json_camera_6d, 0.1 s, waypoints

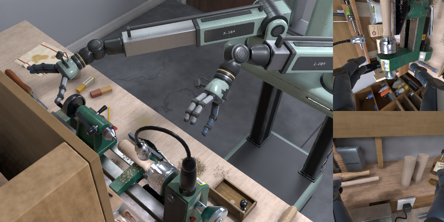R -449 -86 1339, -77 59 -25, -62 -60 51, 126, tips 0 -102 126, 12 100 130, -12 102 129. L 95 42 1111, -48 87 -11, 44 35 82, 98, tips 0 58 146, 12 -57 147, -12 -57 147. Camera 1222, -1 -67 -74
{"right": {"position": [-0.449, -0.086, 1.339], "rotation": [-0.152, -0.548, -0.823, -0.620, -0.595, 0.511], "gripper": 0.126, "thumb": [0.000, -0.102, 0.126], "index": [0.012, 0.100, 0.130], "middle": [-0.012, 0.102, 0.129]}, "left": {"position": [0.095, 0.042, 1.111], "rotation": [-0.757, -0.345, 0.555, 0.443, 0.353, 0.824], "gripper": 0.098, "thumb": [0.000, 0.058, 0.146], "index": [0.012, -0.057, 0.147], "middle": [-0.012, -0.057, 0.147]}}

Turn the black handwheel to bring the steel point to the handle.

{"right": {"position": [-0.445, -0.055, 1.379], "rotation": [-0.158, -0.549, -0.821, -0.645, -0.572, 0.507], "gripper": 0.126, "thumb": [0.000, -0.105, 0.124], "index": [0.012, 0.102, 0.128], "middle": [-0.012, 0.103, 0.129]}, "left": {"position": [0.095, 0.043, 1.110], "rotation": [-0.757, -0.345, 0.554, 0.443, 0.353, 0.824], "gripper": 0.098, "thumb": [0.000, 0.058, 0.146], "index": [0.012, -0.057, 0.147], "middle": [-0.012, -0.057, 0.147]}}
